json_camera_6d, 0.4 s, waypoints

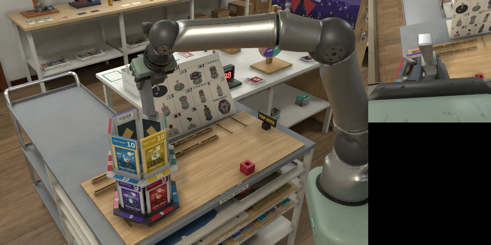R -109 -110 1004, -30 38 88, 86 -29 42, 27. Base. Camera 1741, -2 -85 -53
{"arm": {"position": [-0.109, -0.110, 1.004], "rotation": [-0.412, -0.880, 0.236, 0.860, -0.290, 0.421], "gripper": 0.027}, "base": [0.000, 0.000, 0.000]}

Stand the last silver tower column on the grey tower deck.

{"arm": {"position": [-0.130, -0.031, 1.005], "rotation": [-0.431, -0.899, 0.081, 0.795, -0.336, 0.505], "gripper": 0.000}, "base": [0.000, 0.000, 0.000]}
